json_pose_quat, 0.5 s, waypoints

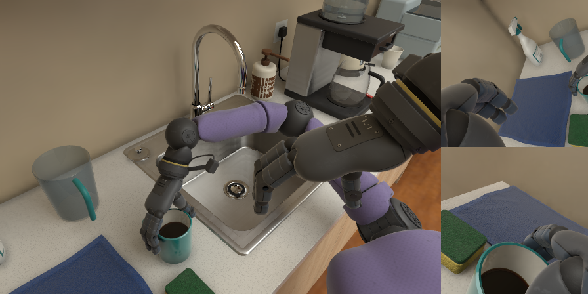R 592 -251 240, -19 17 -97, 64 77 1, 83, tips 17 -16 102, 26 96 104, 7 96 104. L 406 -80 538, 0 0 -100, -100 0 0, 83, tips 17 11 104, 26 -92 107, 7 -92 107. Camera 509 147 789, -2 -78 -63, -100 0 3
{"right": {"position": [0.592, -0.251, 0.240], "rotation": [0.121, -0.336, -0.933, -0.049], "gripper": 0.083, "thumb": [0.017, -0.016, 0.102], "index": [0.026, 0.096, 0.104], "middle": [0.007, 0.096, 0.104]}, "left": {"position": [0.406, -0.080, 0.538], "rotation": [0.000, -0.707, 0.708, 0.001], "gripper": 0.083, "thumb": [0.017, 0.011, 0.104], "index": [0.026, -0.092, 0.107], "middle": [0.007, -0.092, 0.107]}}

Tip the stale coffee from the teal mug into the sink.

{"right": {"position": [0.592, -0.251, 0.239], "thumb": [0.017, -0.013, 0.103], "index": [0.026, 0.093, 0.105], "middle": [0.007, 0.094, 0.105]}, "left": {"position": [0.406, -0.080, 0.537], "rotation": [0.000, -0.707, 0.708, 0.000]}}
